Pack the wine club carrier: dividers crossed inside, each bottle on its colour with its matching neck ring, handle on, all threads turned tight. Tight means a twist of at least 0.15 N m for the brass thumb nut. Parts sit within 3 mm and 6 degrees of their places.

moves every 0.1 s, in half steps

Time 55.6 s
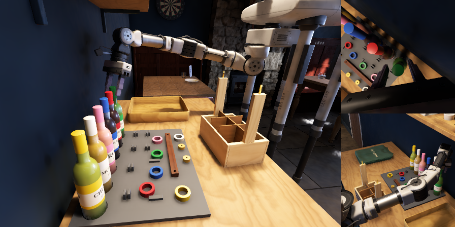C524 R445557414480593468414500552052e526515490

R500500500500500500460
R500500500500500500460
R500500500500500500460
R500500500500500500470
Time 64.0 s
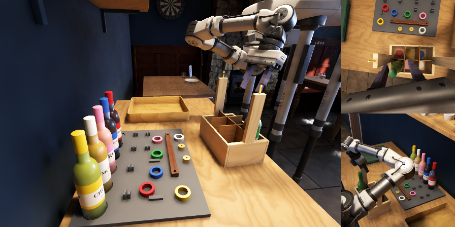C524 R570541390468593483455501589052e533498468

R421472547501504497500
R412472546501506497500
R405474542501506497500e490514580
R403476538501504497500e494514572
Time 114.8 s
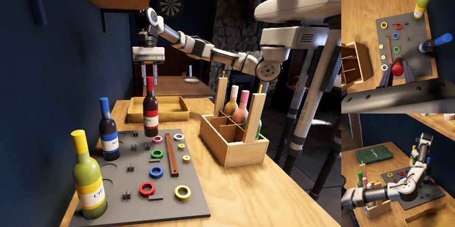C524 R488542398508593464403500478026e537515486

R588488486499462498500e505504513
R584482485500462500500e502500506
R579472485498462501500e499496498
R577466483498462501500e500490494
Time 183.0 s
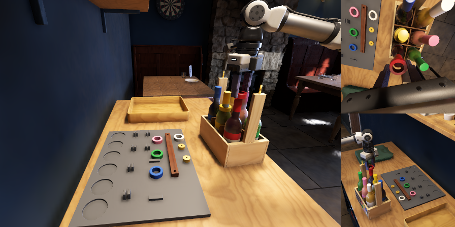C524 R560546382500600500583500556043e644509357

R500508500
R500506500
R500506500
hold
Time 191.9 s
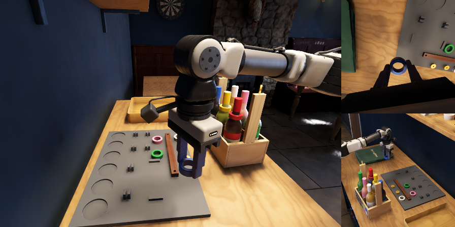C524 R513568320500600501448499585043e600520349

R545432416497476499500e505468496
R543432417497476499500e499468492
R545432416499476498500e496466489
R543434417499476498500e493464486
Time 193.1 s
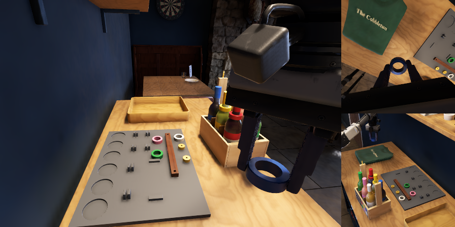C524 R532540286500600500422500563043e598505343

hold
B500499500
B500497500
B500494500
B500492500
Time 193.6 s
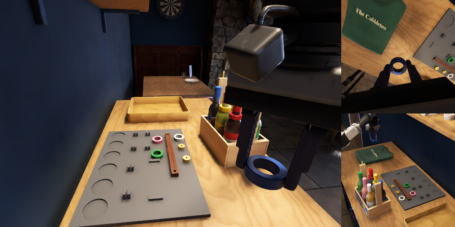C524 R532540287500600500422500563043e597505345

B499490500
B499489500
B499487500
B500484500
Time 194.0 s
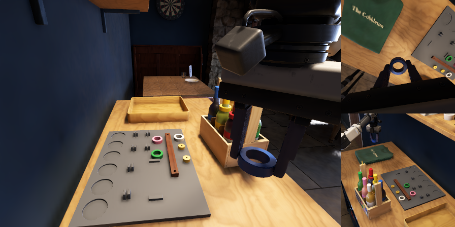C524 R531540292500600500422500563043e597505349

B500482500
B499480500
B499478500
B499476500
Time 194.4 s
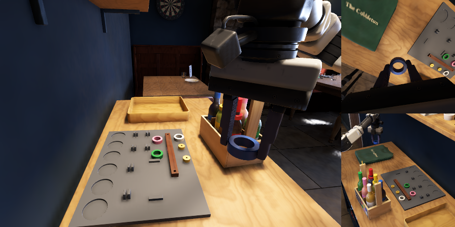C524 R530540301500600500422500563043e596505357

B499474500
B498472500
B499471499
B499469499
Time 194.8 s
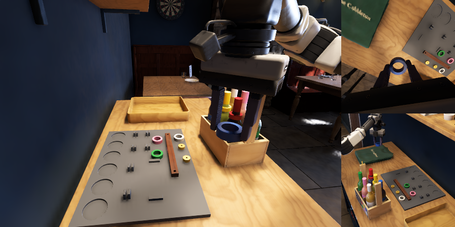C524 R528540313500600500422500563043e594505369

B499467500
B498466500
B498464500
B498463500
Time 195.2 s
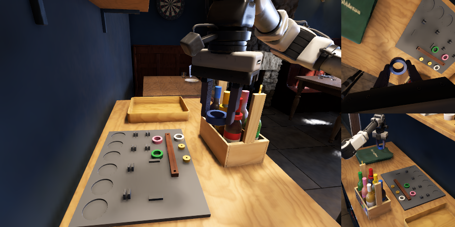C524 R527540327500600500422500563043e593505383

B499461500
B499460500
B498459500
B498458500
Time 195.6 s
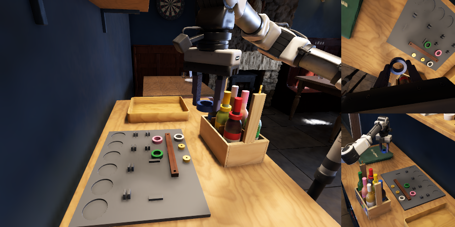C524 R524540344500600500422500563043e590505400

B498457499
B498456499
B498455500
B498454500
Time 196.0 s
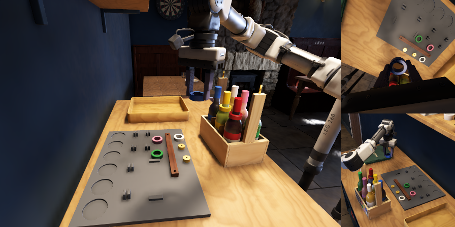C524 R522540363500600500422500563043e588505418

B498454500
B498453500
B498453500
B498452500
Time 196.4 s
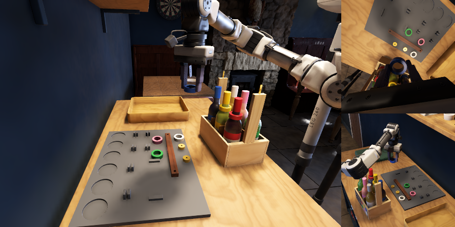C524 R519540383500600500422500563043e585505438

B498452499
B498452499
B498452500
B498452500
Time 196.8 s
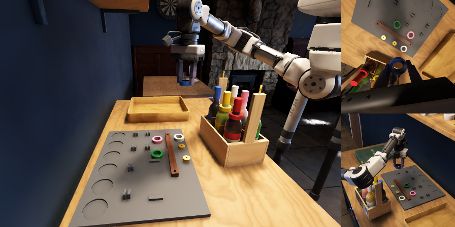C524 R517540403500600500422500563043e583505458

B498452500
B498452500
B498452500
B498453499
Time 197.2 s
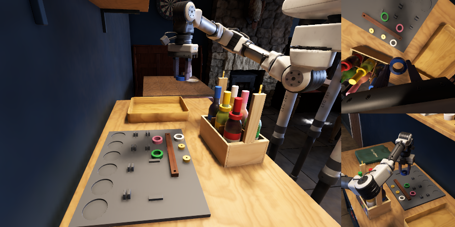C524 R514540423500600500423500563043e580505478

B498454499
B498454500
B498454500
B498455500
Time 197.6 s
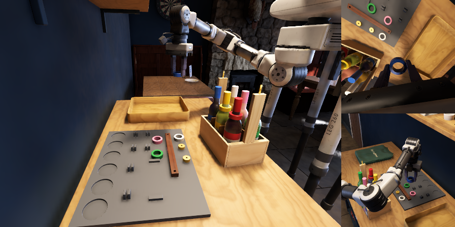C524 R512540442500600500423500563043e578505497

B498457500
B498458500
B498459500
B498460500
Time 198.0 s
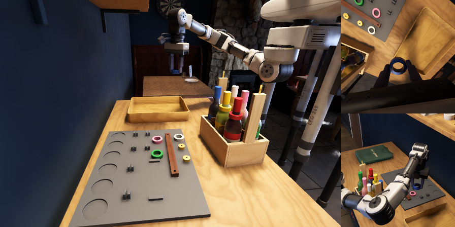C524 R510540460500600500423500563043e576505515

B498461500
B499462499
B499464499
B499465500
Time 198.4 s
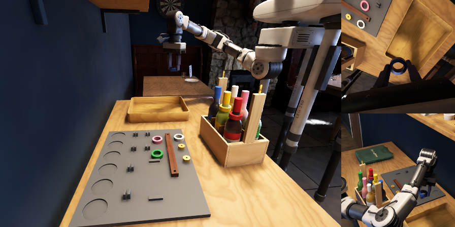C524 R507540476500600500423500563043e574505531

B498467500
B498468500
B499470500
B499472500
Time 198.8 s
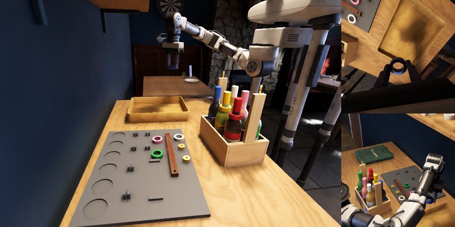C524 R506540487500600500423500563043e572505545

B499474500
B499476500
B499478500
B499479500
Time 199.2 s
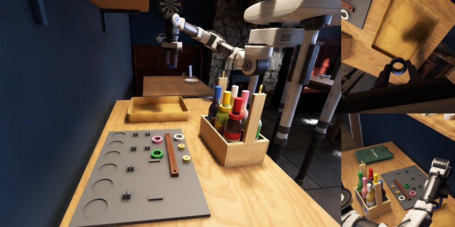C524 R505540499500600500423500563043e571505555

B499481500
B499484500
B499486499
B500488500
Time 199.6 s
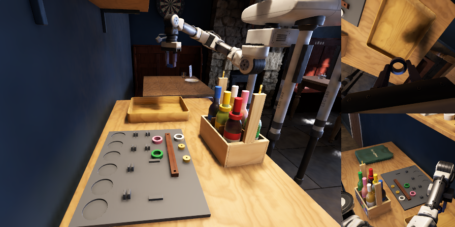C524 R504540505500600500423500564043e570505562

B500490500
B500492500
B500494500
B500496500
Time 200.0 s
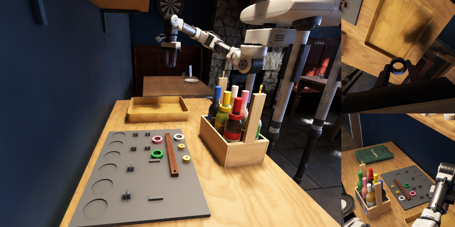C524 R503540508500600500423500564043e570505565

hold
hold
hold
R509498482500496500500
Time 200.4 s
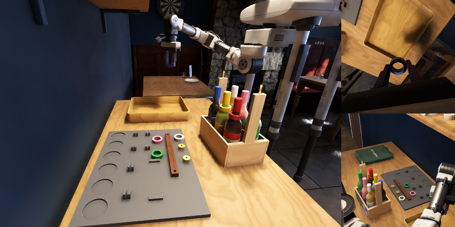C524 R503540508500600500423500563043e570505566

R519494464500490500500
R529490439500484500500
R540488420500480500500e477484478
R546486407500476500500e473478471
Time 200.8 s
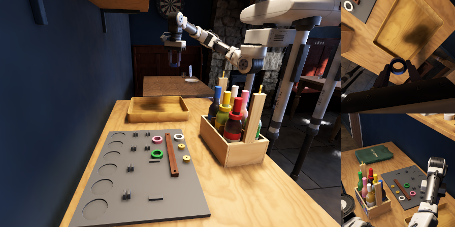C524 R510538495500600501415499553043e566504563

R547486400500474500500e466478465
R548484396497472499500e457482458
R548484396497474499500e455480452
R549486398499474498500e455476446
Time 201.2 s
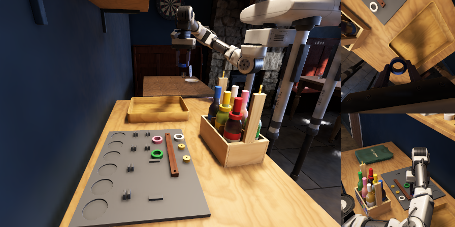C524 R521535473500600500407500536043e558499555

R549486398500474500500e455474439
R548486396500474500500e455476433
R548488396498474501500e455478427
R548490396498472501500e457478422
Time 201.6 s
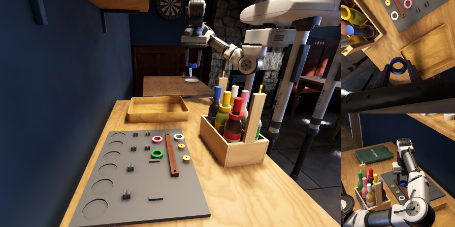C524 R531532451500600500402499517043e549494540

R549492398499472498500e448496414
R551500399499472498500e441516406
R554510400498472501500e451512405
R556524408498472501500e467502412
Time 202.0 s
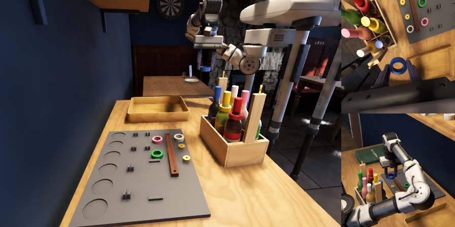C524 R542533430500600500400500497043e538494521

R559536420500472500500e474504420
R548542438500474500500e480508437
R536540458498480501500
R522534477497490499500
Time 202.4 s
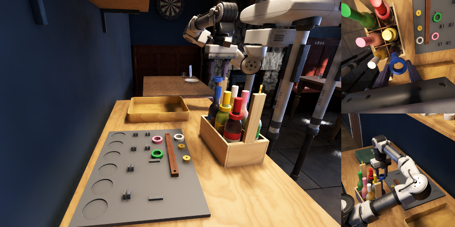C524 R551541419499600500402499480043e534495507

R510524492499496498500
R502514499
hold
hold
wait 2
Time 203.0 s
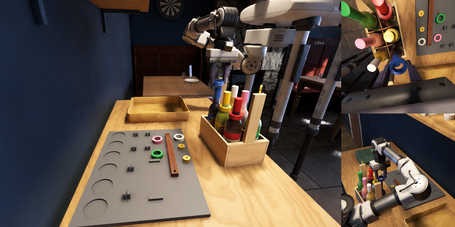C524 R552544418500600500402500480043e533497506

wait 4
R502502499
R504504501501500502500
R506506500
R507508502e495512498
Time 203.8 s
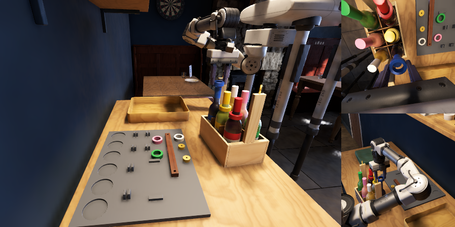C524 R553545418499600500402500480043e533497506

R504508501e489524493
R503508501e487528494
R502508499e490520495
R500506500e495510498
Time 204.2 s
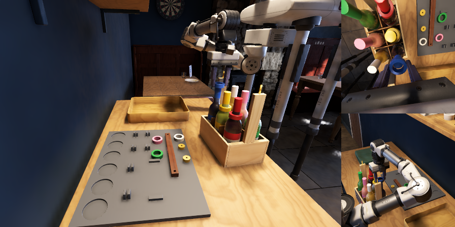C524 R553546418500600500402500480043e530502505

R500504500
hold
hold
hold
R500516500
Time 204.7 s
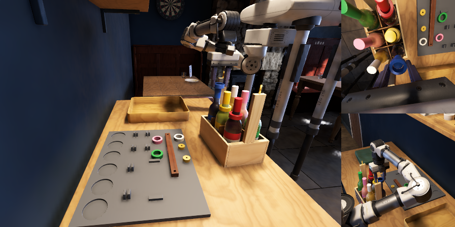C524 R553547418500600500402500480043e530502505

R500532500
R500546500
R500550500
R500552500
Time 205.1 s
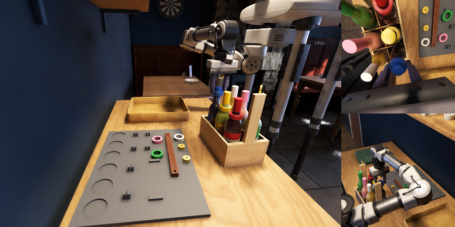C524 R553555418500600500402500480043e529506505

R500548500e496518499
R502538499e498510501
R500522500498500501513
R500510500
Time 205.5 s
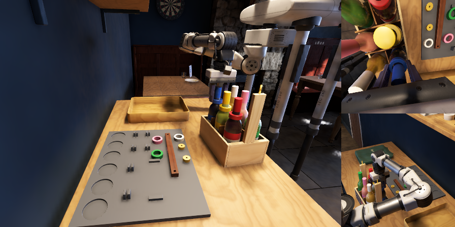C524 R554563418499600500402499480043e528509505

R500502500500500500500
R500500500
hold
hold
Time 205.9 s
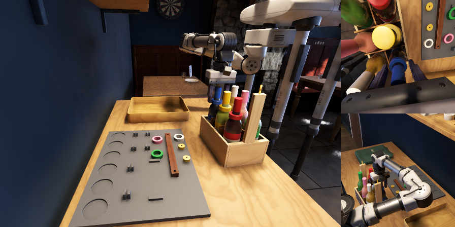C524 R553564418499600500402499480056e528509505

R500484500
R500464500
R500450500
R500442500
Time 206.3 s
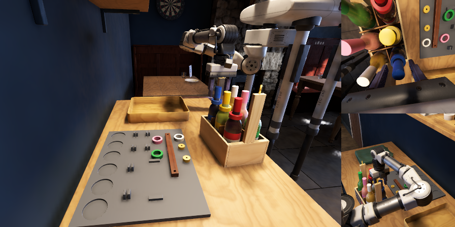C524 R553556418499600500402499480056e529507505

R500442500e510470499
R500444500500500500504
R494454502500498500500
R486464503500494500500
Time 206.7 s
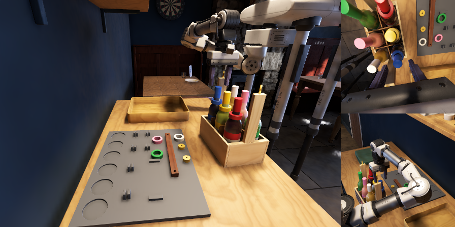C524 R553545419499600500402499479056e530502505

R468468505500486500500
R452468508500476500500
R443476507500470500500e497510510
R440492504500468500500e496514506
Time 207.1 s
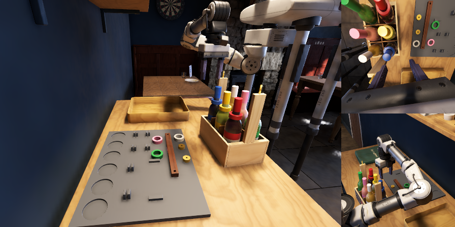C524 R543539420500600499408499462060e530503507

R438520499502466499500e492524503
R437550495501464502500e496516506
R439574490500464500500e493524505
R445586488500464500500e488540496
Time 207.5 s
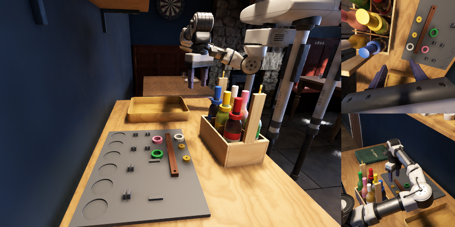C524 R531548419500600500419500442060e529508508

R453594483500464500500e484556491
R459598481500464500500e485558488
R464600481500464500500e487558488
R466600482498466501500e490556489
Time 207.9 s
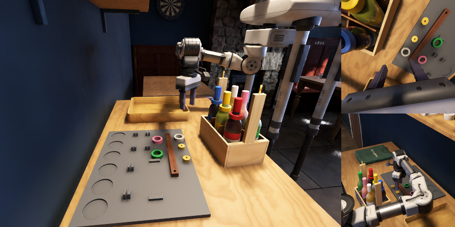C524 R522571415501600500439501421060e526520505

R468600482498466501500
R469598484501466502500
R473588484501468502500
R478574485498474501500
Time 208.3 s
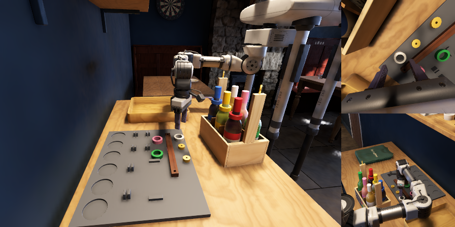C524 R515591411500600500459500409060e524531502

R483552489498482501500
R489532493500488500500
R495514498
R499504498
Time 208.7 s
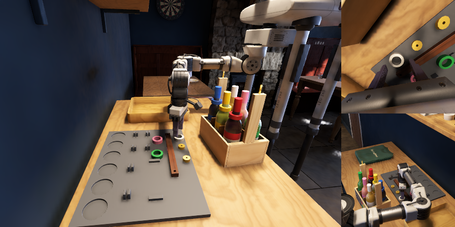C524 R513597410500600500466500406060e524536500

hold
hold
R500500500
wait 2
R504510501
R507520502
R508532504
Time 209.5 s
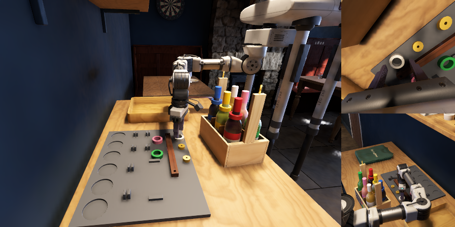C524 R514599410500600500466500406060e524537500

R505536502
R503530501
R500518500
R498508501
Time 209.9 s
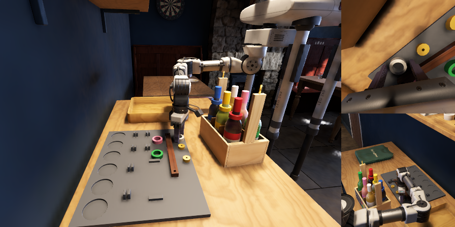C524 R515605410500600500466500406060e524541500

hold
R500500500
R500500500500500500492
hold
hold
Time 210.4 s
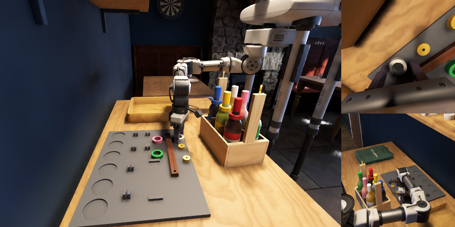C524 R515605410500600500466500406053e524541500

R500500500500500500492
hold
R500500500500500500492
hold
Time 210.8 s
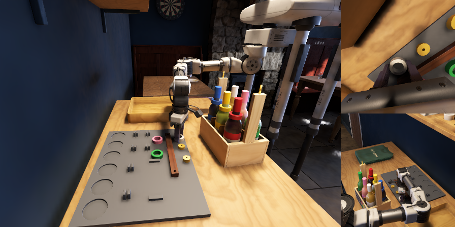C524 R515605410500600500466500406045e524541500

R500500500500500500492
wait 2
R500482500
R502458499
R508430499500506500500
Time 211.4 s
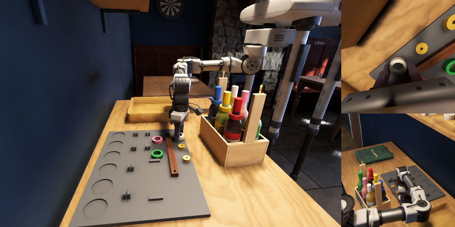C524 R515602410500600500466500406044e524539501

R515410499500512500500
R523396498500518500500e500442500
R529390498500520500500
R535388496500520500500
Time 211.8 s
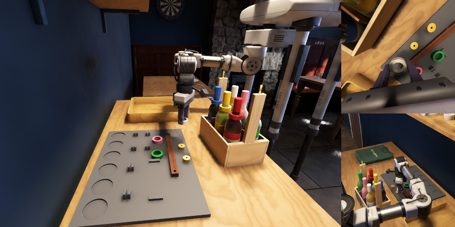C524 R519581410500600500455499411044e524529501

R539390497500520500500
R542394498500520500500e507438489
R544394499502520499500e510430492
R551398501502520499500e519410493
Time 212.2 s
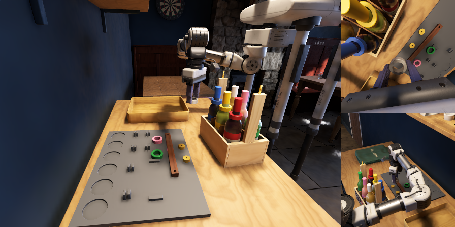C524 R528558410499600500443499418044e525516499

R560404502499522498500e523414498
R573414508499522498500e524426502
R586430514500522500500e518450502
R597454523500522500500e510476503
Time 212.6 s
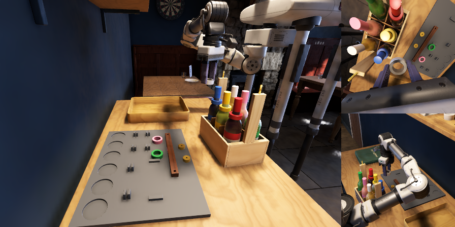C524 R543540411499600500431499428044e530501499

R604478531499522498500e510480509
R603502538501520497500e510480516
R597518540502518499500e509482518
R578526534499516498500e507490514
